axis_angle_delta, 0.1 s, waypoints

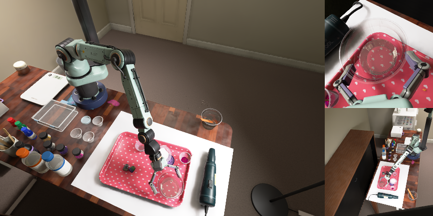R 578 178 32, 76 9 -64, 12 -99 1, 92. Camera 712 84 696, -56 27 -79, 42 91 1

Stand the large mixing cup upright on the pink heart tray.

position: -1.2 -0.2 1.0; rotation: -0.71 0.61 0.36 0.1
